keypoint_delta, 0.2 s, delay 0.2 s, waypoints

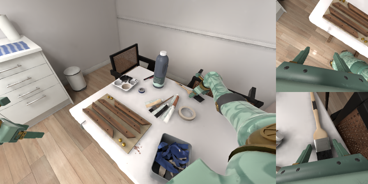R 425 594 601, -8 93 36, 83 -14 54, 69. L -429 426 216, 14 91 39, 94 1 -35, 80. Base. Head -29 44. Camera 1365, 0 69 72, 100 0 0

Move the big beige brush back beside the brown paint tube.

R500500500500500499500500500 L500500500 B500500500
